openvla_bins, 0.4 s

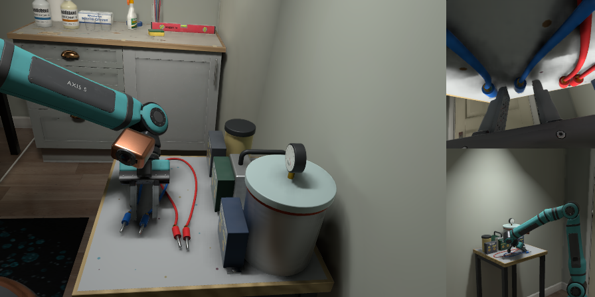R -175 146 719, 6 94 -34, 98 0 18, 34. Camera 517, 9 -87 -49

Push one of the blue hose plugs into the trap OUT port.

128 130 129 128 128 128 78
